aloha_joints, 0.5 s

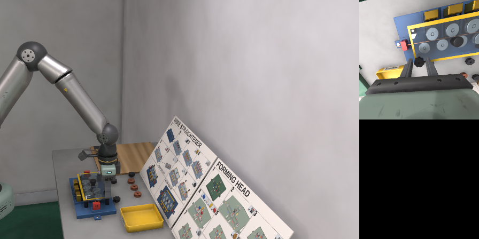R joints 45 29 -29 115 20 41 152, 206 -426 61, 0 0 -100, 85 52 0, 34. Torso joints 522. Base. Camera -945 -993 807, 91 25 -33, 29 -96 7
[0.786, 0.501, -0.502, 2.004, 0.356, 0.724, 2.654, 0.31, 0.522, 0.000, 0.000, 0.000]

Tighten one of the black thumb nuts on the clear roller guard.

[0.914, 0.477, -0.343, 2.002, 0.238, 0.701, 2.037, 0.31, 0.522, 0.000, 0.000, 0.000]
